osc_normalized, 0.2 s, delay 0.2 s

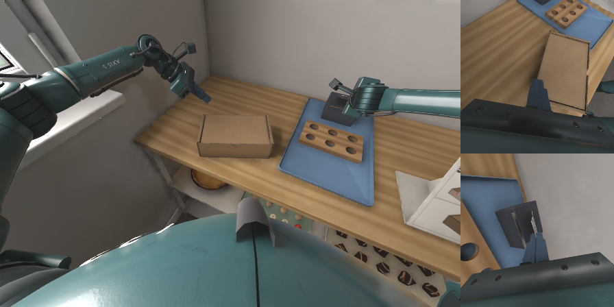R 681 -370 979, 82 -34 -47, 43 -18 88, 0. L 612 142 986, 17 -65 -74, -98 -16 -8, 0. Base. Head 6 50. Camera 106 8 1310, 64 7 -77, 10 -99 0

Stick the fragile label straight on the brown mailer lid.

[-0.107, 0.172, 0.149, 0.014, 0.024, 0.073, 1.00, 0.000, 0.000, 0.000, 0.000, 0.000, 0.000, 1.00, 0.000, 0.000, 0.000, 0.000, 0.000]
